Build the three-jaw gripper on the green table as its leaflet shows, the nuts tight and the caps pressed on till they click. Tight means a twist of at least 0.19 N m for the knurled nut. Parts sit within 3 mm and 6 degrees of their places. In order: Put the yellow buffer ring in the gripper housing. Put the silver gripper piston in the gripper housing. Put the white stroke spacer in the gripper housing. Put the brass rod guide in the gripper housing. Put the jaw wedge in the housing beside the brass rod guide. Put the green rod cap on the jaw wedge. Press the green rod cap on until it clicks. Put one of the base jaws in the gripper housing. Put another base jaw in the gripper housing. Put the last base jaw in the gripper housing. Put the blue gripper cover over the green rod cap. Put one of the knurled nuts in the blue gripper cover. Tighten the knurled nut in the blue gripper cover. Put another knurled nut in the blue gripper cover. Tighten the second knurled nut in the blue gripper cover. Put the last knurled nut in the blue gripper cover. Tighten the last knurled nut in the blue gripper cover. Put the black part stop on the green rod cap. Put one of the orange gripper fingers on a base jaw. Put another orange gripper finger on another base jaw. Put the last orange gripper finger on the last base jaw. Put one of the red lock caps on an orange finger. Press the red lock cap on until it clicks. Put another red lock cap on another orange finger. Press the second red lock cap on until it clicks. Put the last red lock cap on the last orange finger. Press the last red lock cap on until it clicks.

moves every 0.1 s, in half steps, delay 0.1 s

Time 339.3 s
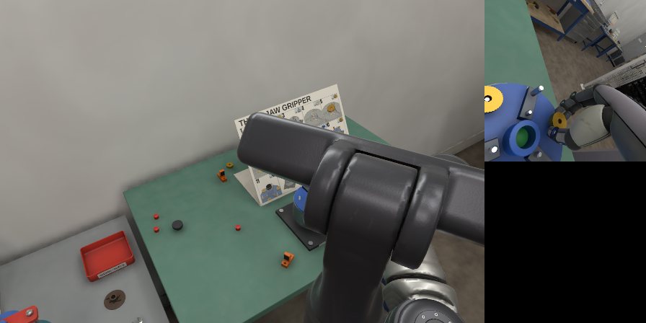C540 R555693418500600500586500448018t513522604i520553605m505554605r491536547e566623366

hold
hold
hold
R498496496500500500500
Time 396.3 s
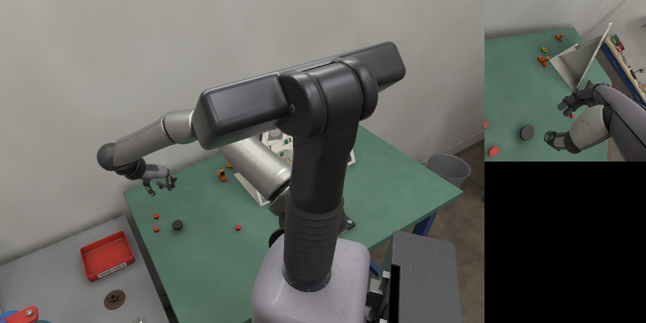C540 R429679425499600500584501555034t513516604i520562605m505563605r492534555e476606398

B504494523
B503497514
hold
hold
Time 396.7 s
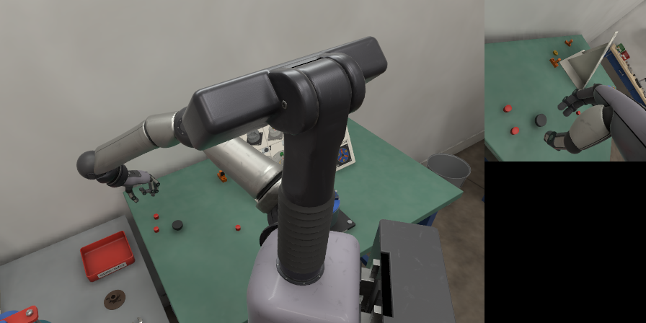C540 R421679421499600500580501560034t513516604i520562605m505563605r492534555e472606397

hold
hold
hold
hold
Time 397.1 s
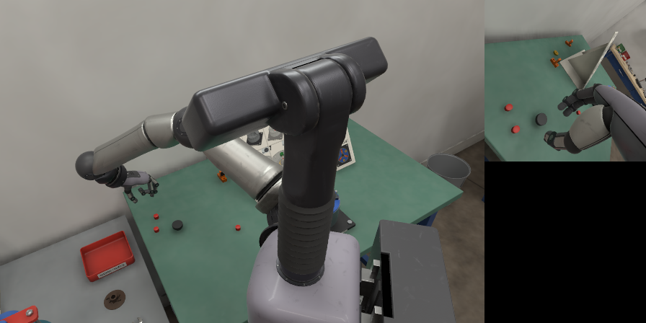C540 R422679421499600500580501560034t513516604i520562605m505563605r492534555e472606397

hold
R514498514
R530498536501498498500
R553508565501496498500
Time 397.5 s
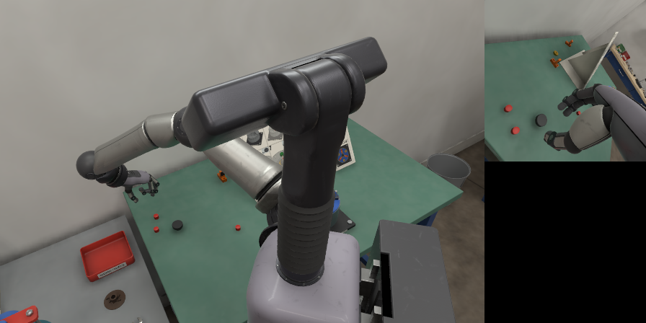C540 R423679423499600500580501560034t513516604i520562605m505563605r492534555e473605398

R570518585501494498500
R581526599500494500500e560500559
R584530605500494500500e568506559
R586532606500494500500
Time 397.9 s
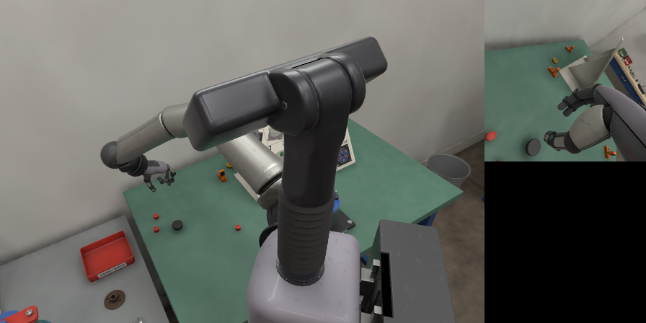C540 R435683439500600500578500562034t513516604i520562605m505563605r492534555e482605407

R586532606500494500500
R586532606500494500500
R586530606503494500500e556522542
R587530607503494500500e556526539
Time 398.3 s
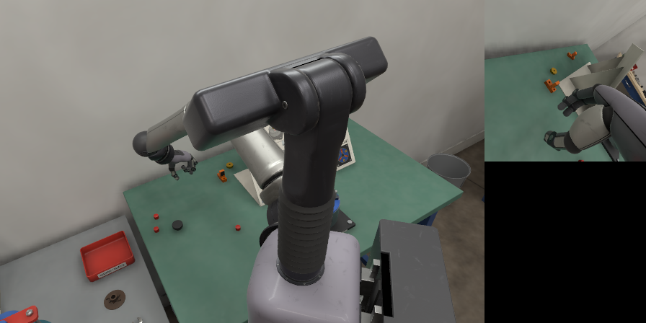C540 R449689457500600499576501565034t513516604i520562605m505563605r492534555e491607415

R586532606503492500500e553532537
R586536606500492500500
R584538605
R584542605500494500500
